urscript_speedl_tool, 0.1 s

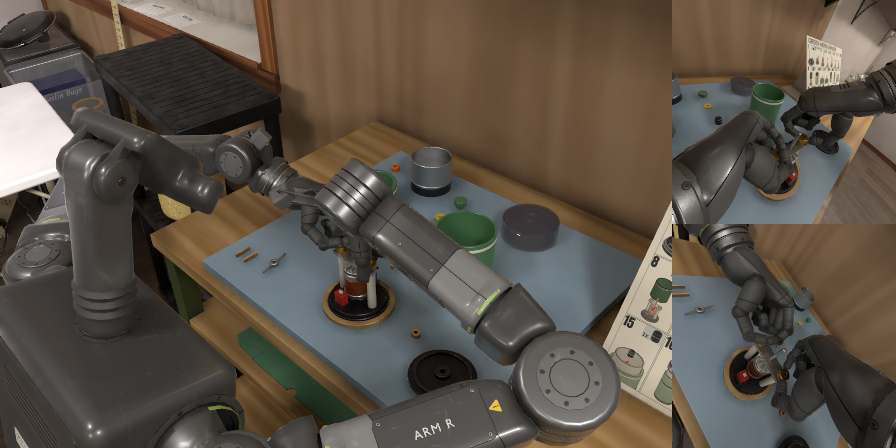R 14 636 760, 0 100 0, 33 0 94, 9, tips 18 31 106, 18 65 109, 6 45 70, -10 41 62, -22 41 56. L -25 631 798, 25 58 -78, -95 1 -30, 0, tips 20 -41 104, 19 -53 105, 7 -43 69, -10 -41 61, -22 -40 56. Base. Camera 745, -4 59 81, 100 6 0

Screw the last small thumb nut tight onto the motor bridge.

speedl(in_tool([0.000, 0.000, 0.000, 0.00, 0.00, 0.00]), a=5) # right
rq_move(238) # right
set_thumb([-0.044, 0.012, -0.008]) # right
set_index([0.045, -0.021, -0.008]) # right
set_middle([0.000, 0.000, 0.000]) # right
set_ring([0.000, 0.000, 0.000]) # right
set_little([0.000, 0.000, 0.000]) # right
speedl(in_tool([0.000, 0.000, 0.000, 0.00, 0.00, 0.00]), a=5) # left
rq_move(254) # left
set_thumb([0.000, 0.000, 0.000]) # left
set_index([0.000, 0.000, 0.000]) # left
set_middle([0.000, 0.000, 0.000]) # left
set_ring([0.000, 0.000, 0.000]) # left
set_little([0.000, 0.000, 0.000]) # left
set_base([0.000, 0.000, 0.00])
